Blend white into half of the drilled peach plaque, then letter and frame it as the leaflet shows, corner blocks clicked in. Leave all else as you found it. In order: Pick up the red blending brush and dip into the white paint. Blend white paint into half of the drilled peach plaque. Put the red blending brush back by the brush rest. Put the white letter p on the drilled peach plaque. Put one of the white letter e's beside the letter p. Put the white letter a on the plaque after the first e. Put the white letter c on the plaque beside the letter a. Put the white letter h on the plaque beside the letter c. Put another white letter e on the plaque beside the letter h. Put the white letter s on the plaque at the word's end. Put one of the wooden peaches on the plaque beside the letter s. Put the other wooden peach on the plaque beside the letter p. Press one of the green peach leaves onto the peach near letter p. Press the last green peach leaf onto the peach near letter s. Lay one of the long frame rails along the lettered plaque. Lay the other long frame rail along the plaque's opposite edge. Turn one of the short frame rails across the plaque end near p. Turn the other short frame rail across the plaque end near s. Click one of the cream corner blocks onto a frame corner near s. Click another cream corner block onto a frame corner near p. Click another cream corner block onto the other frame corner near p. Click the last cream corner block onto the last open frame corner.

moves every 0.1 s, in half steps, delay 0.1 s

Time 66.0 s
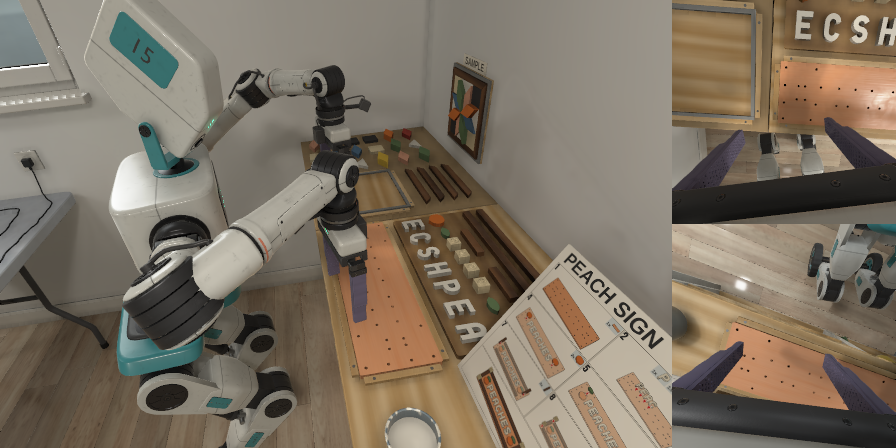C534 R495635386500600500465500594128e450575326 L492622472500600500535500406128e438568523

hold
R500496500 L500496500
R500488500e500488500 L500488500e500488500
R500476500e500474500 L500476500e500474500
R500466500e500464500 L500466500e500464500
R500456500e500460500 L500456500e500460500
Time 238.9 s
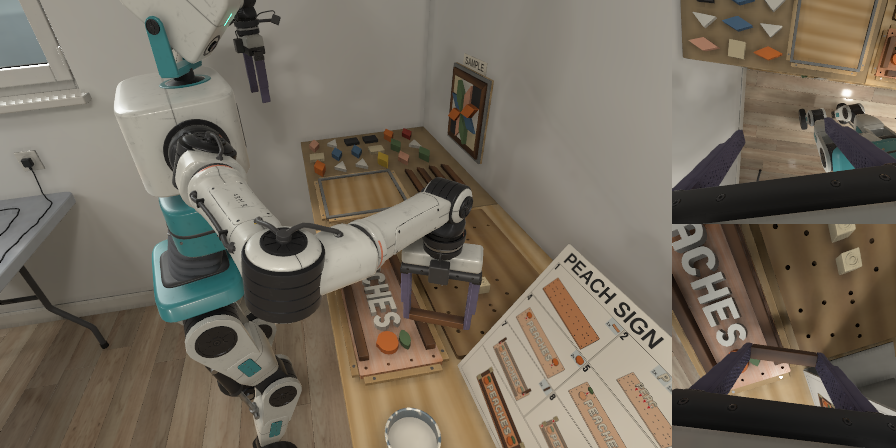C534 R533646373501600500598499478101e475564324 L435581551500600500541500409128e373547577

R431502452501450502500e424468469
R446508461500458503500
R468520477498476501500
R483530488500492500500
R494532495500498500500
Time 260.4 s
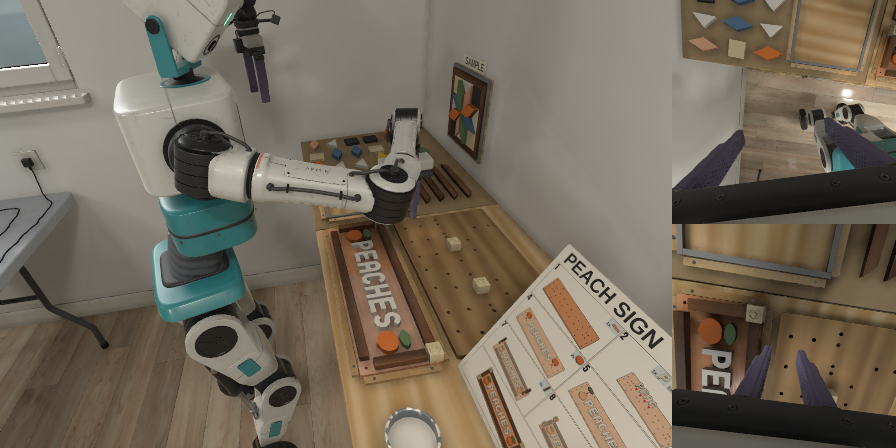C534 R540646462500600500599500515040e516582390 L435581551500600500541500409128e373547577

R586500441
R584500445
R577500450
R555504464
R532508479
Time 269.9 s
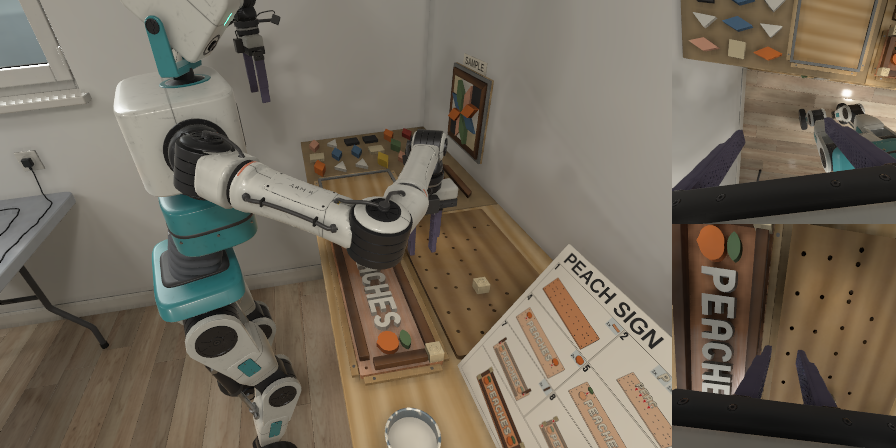C534 R545646426500600500599500514040e509580360 L435581551500600500541500409128e373547577

R585498434
R583498438499500498500
R577500442
R556506458
R534510475
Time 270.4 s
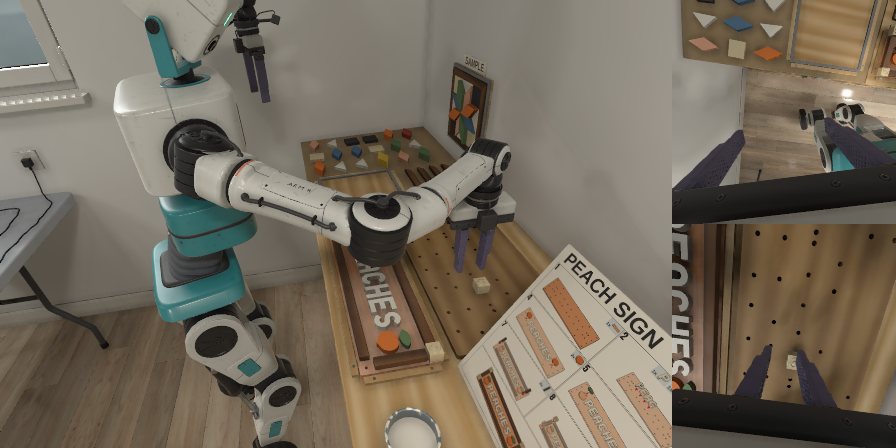C534 R567646409499600500599501514040e510578361 L435581551500600500541500409128e373547577

R516508491
hold
hold
hold
R500512500
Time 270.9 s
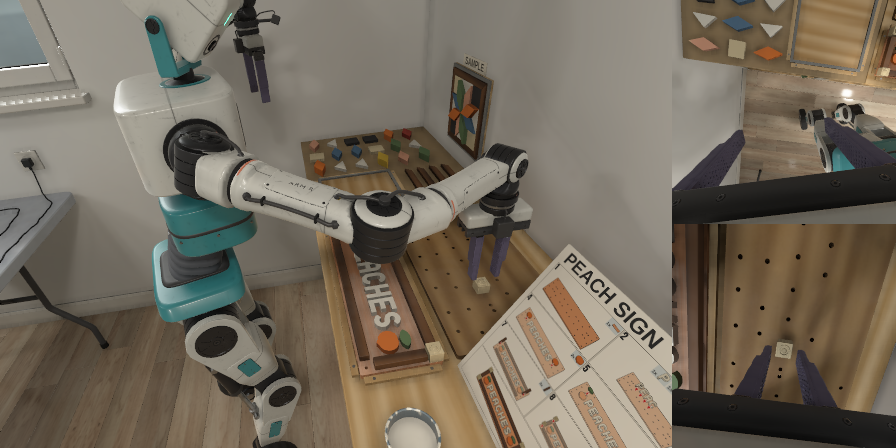C534 R570647407500600500599500515040e510578362 L435581551500600500541500409128e373547577

R500524500
R500530500
R500528500
R500518500
R500506500
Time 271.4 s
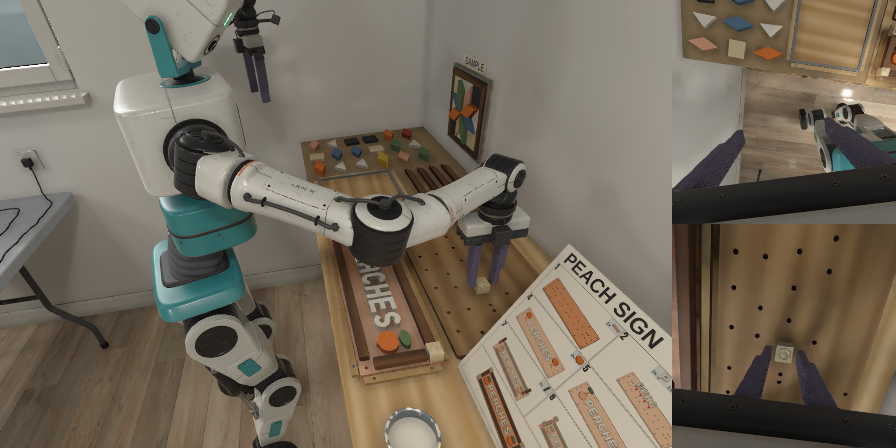C534 R570654407499600500599501515040e510581362 L435581551500600500541500409128e373547577

hold
R500500500500500500475
hold
hold
hold
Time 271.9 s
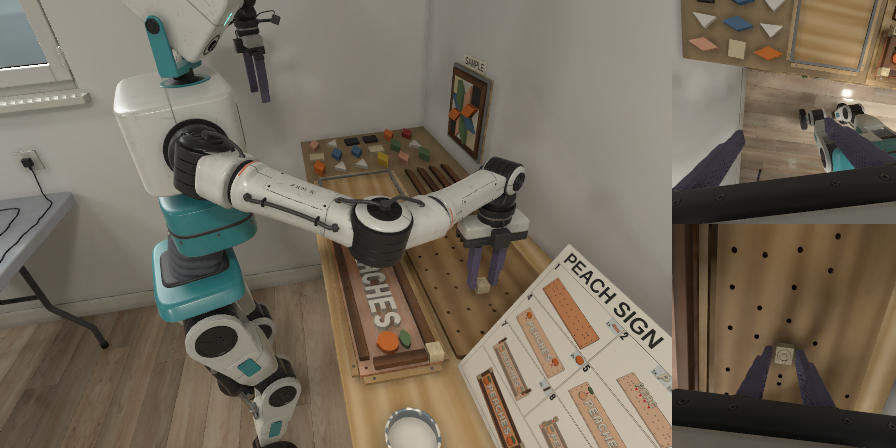C534 R570654407500600500599500515027e510581362 L435581551500600500541500409128e373547577

hold
hold
R500488500
R500478500
R500464500
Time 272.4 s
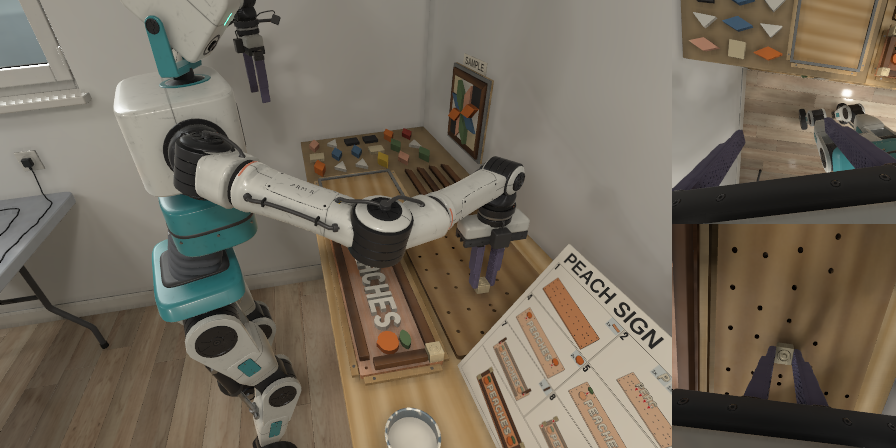C534 R570652407500600500599500515027e510580362 L435581551500600500541500409128e373547577

R495458496
R474464482
R448476464500500500500
R427488450
R417498442
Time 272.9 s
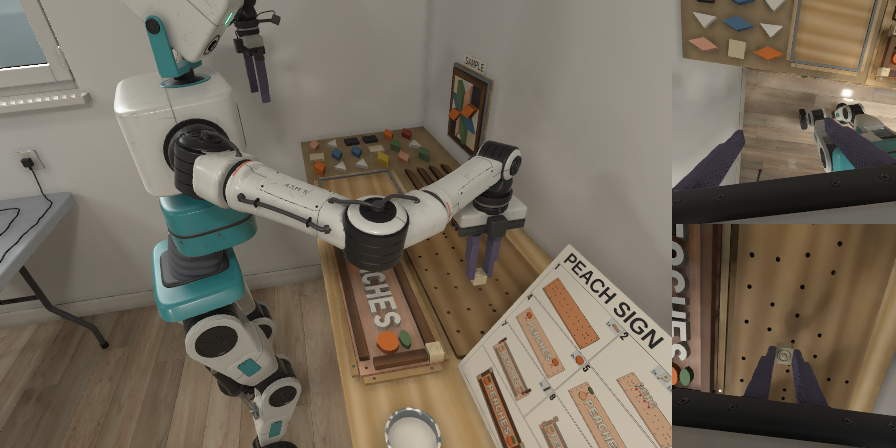C534 R564644403501600500599499515027e507577354 L435581551500600500541500409128e373547577

R416502441
R413502440
R413500440
R413500440
R413502440
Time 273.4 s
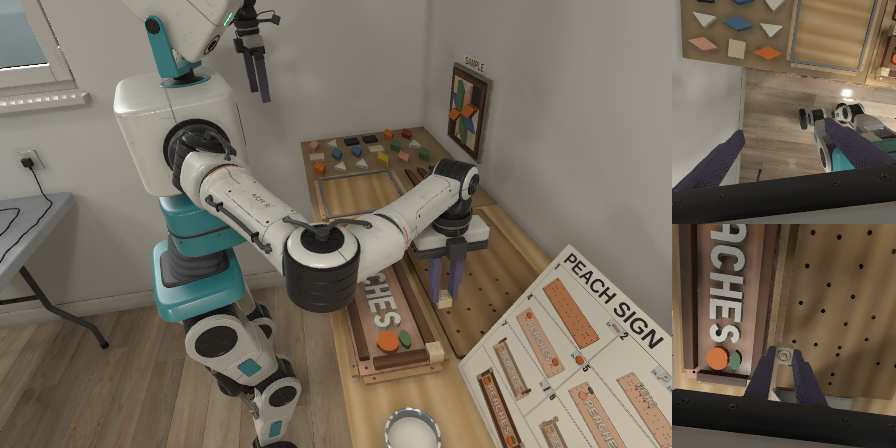C534 R541644387501600500599499515027e489571333 L435581551500600500541500409128e373547577

R413502440
R413500440
R414500439e406452465
R416500441e402454473
R419502446e408456484
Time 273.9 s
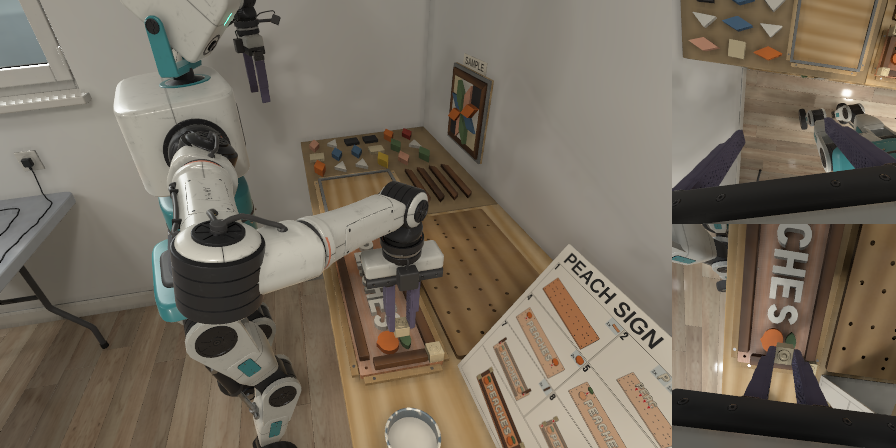C534 R516644369501600500599499515027e459556319 L435581551500600500541500409128e373547577

R435508456
R454514469
R477522482
R491524492
R499516498
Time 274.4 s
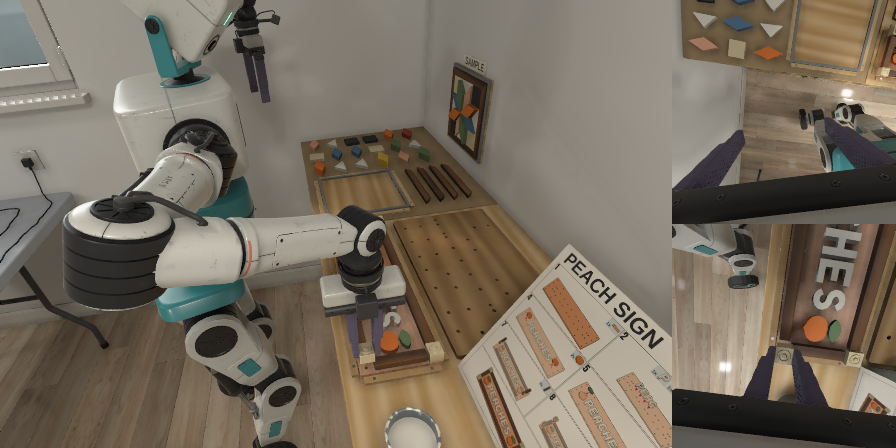C534 R503647360500600500599500515027e448550318 L435581551500600500541500409128e373547577

hold
R500500500
hold
hold
R500502500
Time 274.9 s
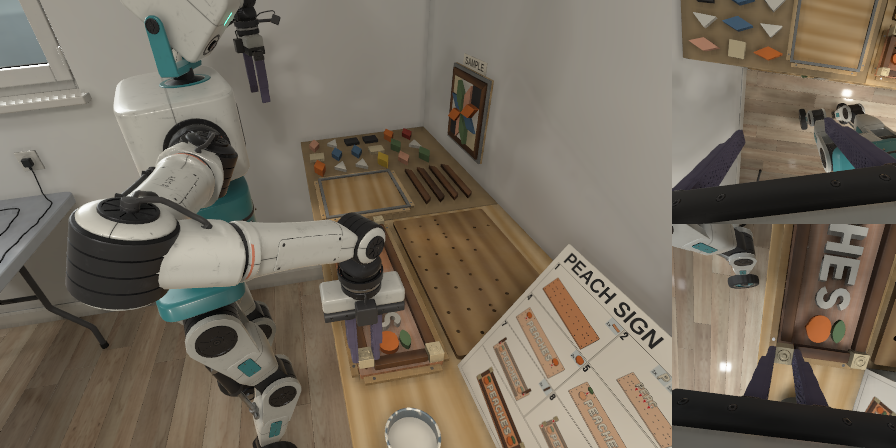C534 R502649360500600500599500515027e449550318 L435581551500600500541500409128e373547577

R500506500
R500510500
R500510500
R500510500
R500510500
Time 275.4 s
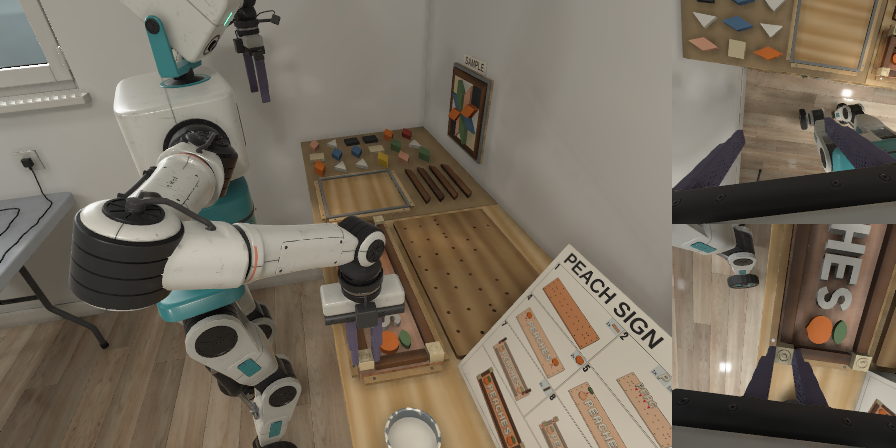C534 R502651360500600500599500515027e450550318 L435581551500600500541500409128e373547577

R500510500
R500510500
R498512501
R500512500
R500510500
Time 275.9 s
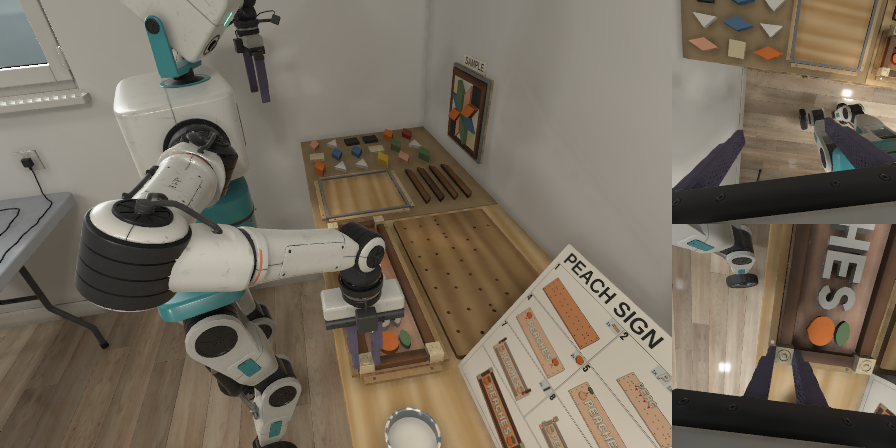C534 R502654360500600500599500515027e451551318 L435581551500600500541500409128e373547577

R499514498
R499518498
R499522498
R499526498
R502502499
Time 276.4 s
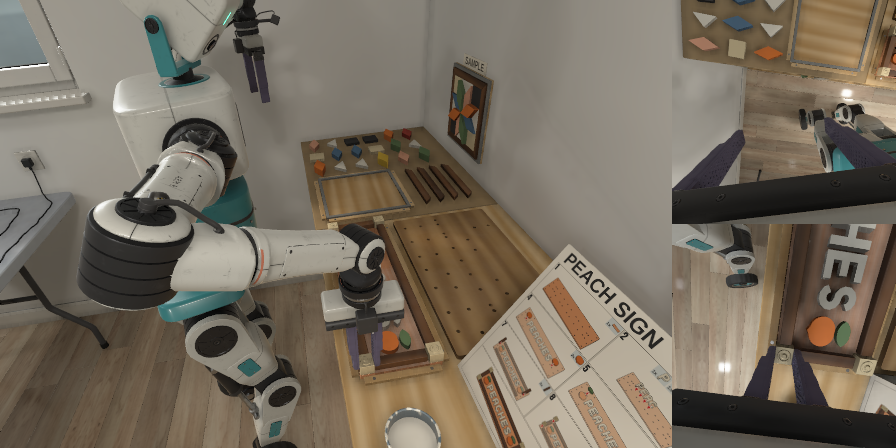C534 R503654360500600500599500515027e452551318 L434581551500600500541500409128e373547577

R500502500
R500502500
hold
hold
hold
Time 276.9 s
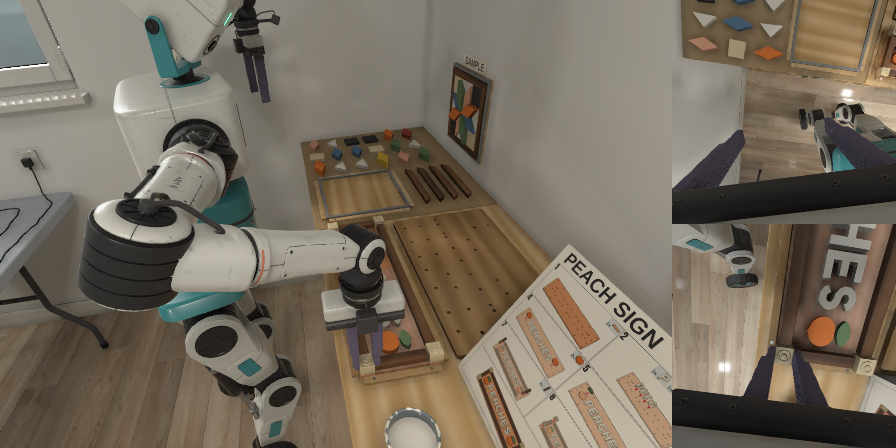C534 R503654360500600500599500515027e451551318 L435581551500600500541500409128e373547577

R500500500
hold
hold
hold
R500500500500500500513
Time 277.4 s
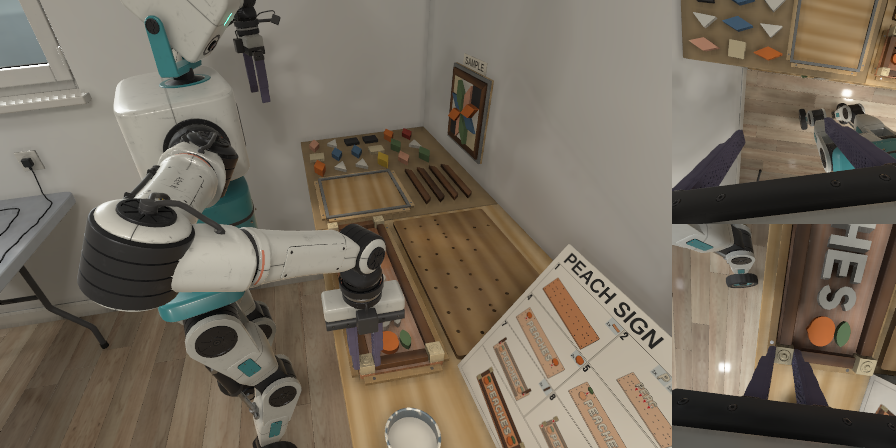C534 R503654360500600500599500515027e451551318 L435581551500600500541500409128e373547577

hold
hold
hold
hold
hold
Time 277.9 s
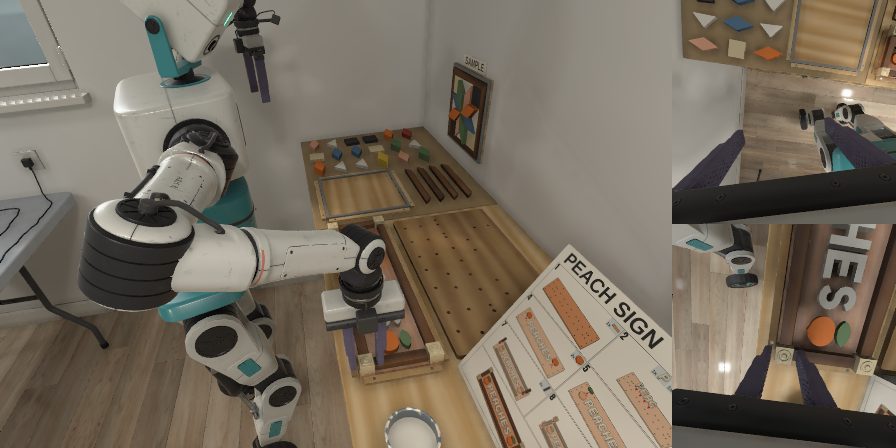C534 R503654360500600500599500515040e451551318 L435581551500600500541500409128e373547577

hold
hold
R500488500
R497472500
R498450501
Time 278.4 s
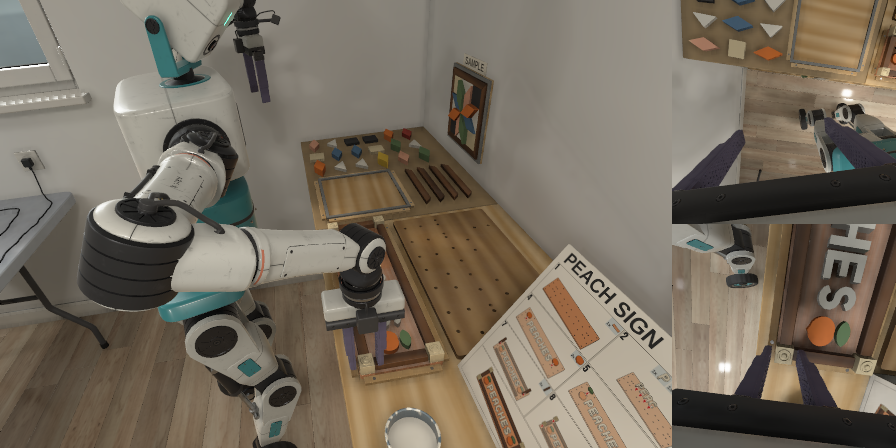C534 R503652360500600500599500515040e450550318 L435581551500600500541500409128e373547577

R505432504500500500509
R519422518
R530420530500500500517
R536422538e537526500
R536426535500500503503
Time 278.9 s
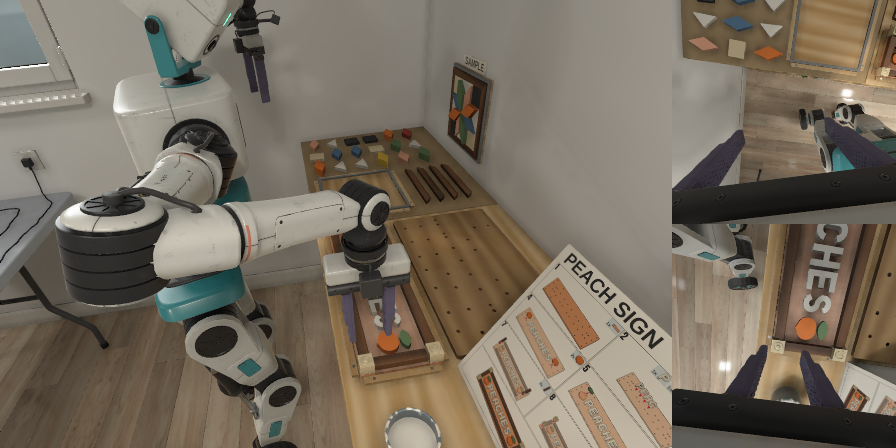C534 R506635364501600500599499515057e448549318 L435581551500600500541500409128e373547577

R529444528
R519468518500500500500
R509486508
R502496503
hold
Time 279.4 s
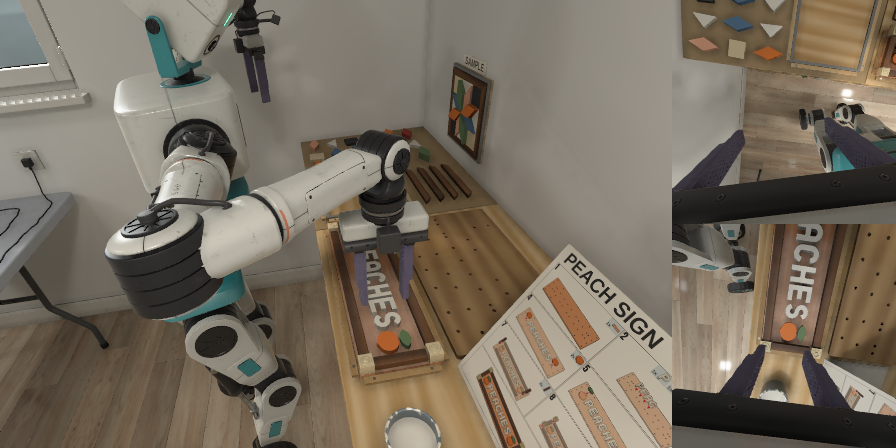C534 R512622370500600500599500515060e457554318 L435581551500600500541500409128e373547577

hold
R500500500
hold
hold
hold
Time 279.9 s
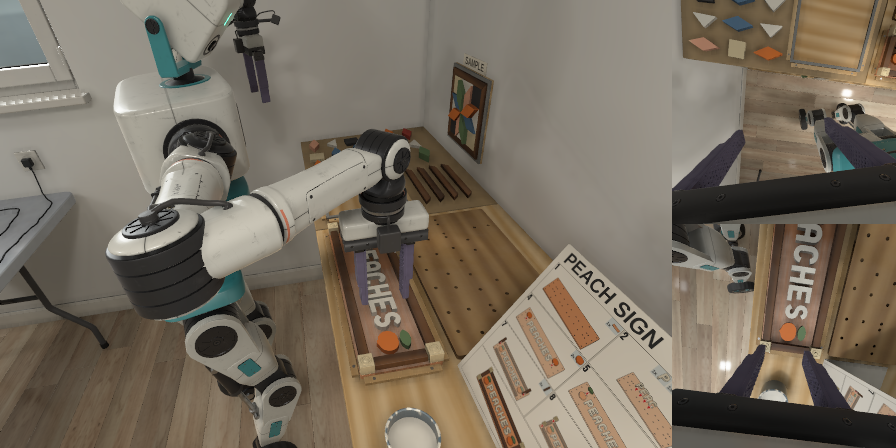C534 R512622370500600500599500515060e457554318 L435581551500600500541500409128e373547577

hold
hold
hold
hold
hold
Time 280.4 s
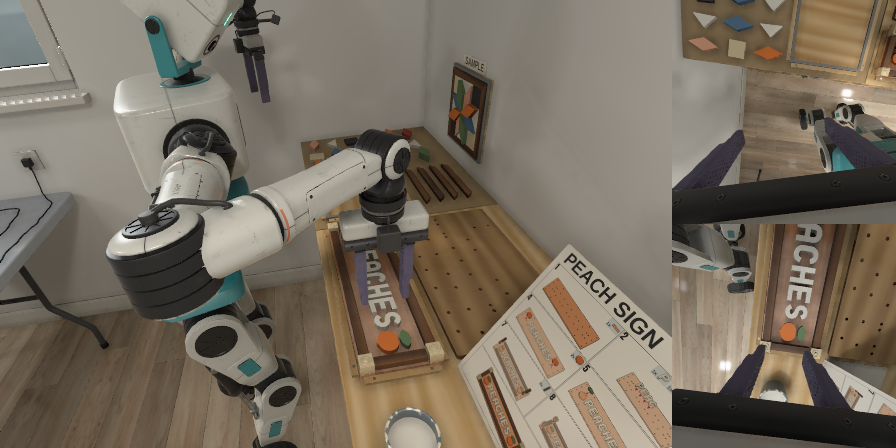C534 R512622370500600500599500515060e457554318 L435581551500600500541500409128e373547577

hold
hold
hold
hold
hold
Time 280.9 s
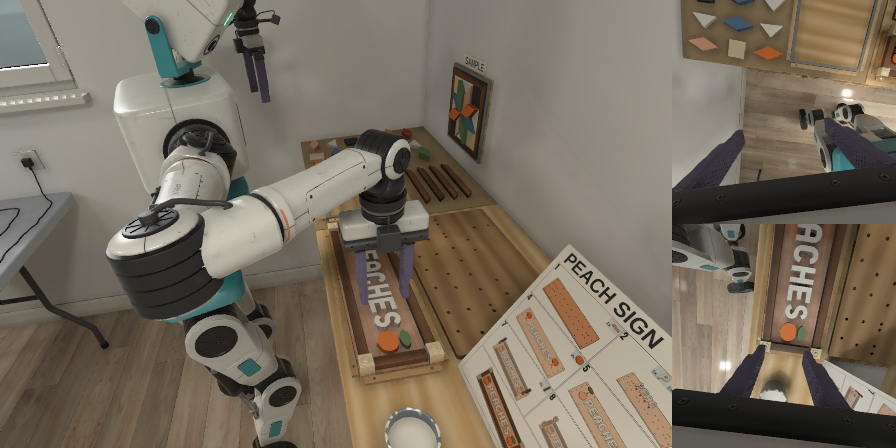C534 R512622370500600500599500515060e457554318 L435581551500600500541500409128e373547577

done
